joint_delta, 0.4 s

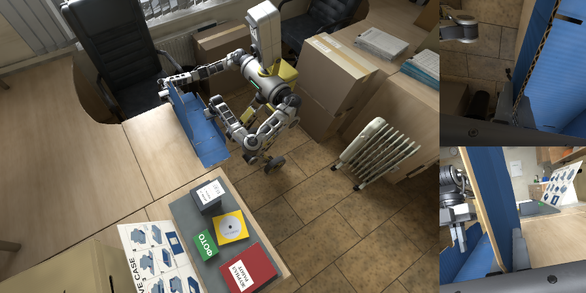R joints 44 40 -24 64 138 -87 -85, 521 -210 878, 5 100 6, 100 -5 7, 3. L joints 82 17 -80 108 83 -82 -4, 363 -55 797, 3 -30 -95, 100 -6 5, 3. Torso joints 234. Base. Camera 715 689 1806, -25 -47 -85, -86 52 -4

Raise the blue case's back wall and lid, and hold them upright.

R500494493481496485497497 L503494494496486497518545 T499 B500500500
